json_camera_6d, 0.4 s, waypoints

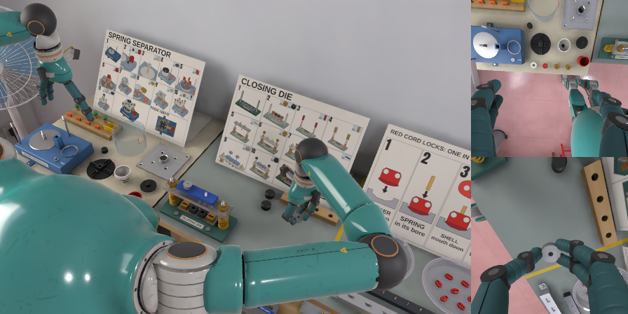R 165 158 1095, -2 71 71, 77 -44 46, 16, tips 0 -17 145, 12 16 147, -12 16 146. L -433 -130 1066, -2 71 70, 87 36 -33, 126, tips 0 75 145, 12 -74 147, -12 -74 147. Base. Camera 1794, 3 -71 -70
{"right": {"position": [0.165, 0.158, 1.095], "rotation": [-0.640, -0.552, 0.534, 0.768, -0.441, 0.464], "gripper": 0.016, "thumb": [0.000, -0.017, 0.145], "index": [0.012, 0.016, 0.147], "middle": [-0.012, 0.016, 0.146]}, "left": {"position": [-0.433, -0.130, 1.066], "rotation": [0.486, -0.606, 0.629, 0.874, 0.355, -0.332], "gripper": 0.126, "thumb": [0.000, 0.075, 0.145], "index": [0.012, -0.074, 0.147], "middle": [-0.012, -0.074, 0.147]}, "base": [0.000, 0.000, 0.000]}

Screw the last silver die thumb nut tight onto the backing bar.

{"right": {"position": [0.100, 0.114, 1.077], "rotation": [-0.949, -0.238, 0.206, 0.314, -0.663, 0.679], "gripper": 0.002, "thumb": [0.000, -0.007, 0.141], "index": [0.012, 0.007, 0.144], "middle": [-0.012, 0.008, 0.143]}, "left": {"position": [-0.433, -0.130, 1.067], "rotation": [0.486, -0.606, 0.629, 0.874, 0.355, -0.332], "gripper": 0.126, "thumb": [0.000, 0.075, 0.145], "index": [0.012, -0.074, 0.147], "middle": [-0.012, -0.074, 0.147]}, "base": [0.000, 0.000, 0.000]}
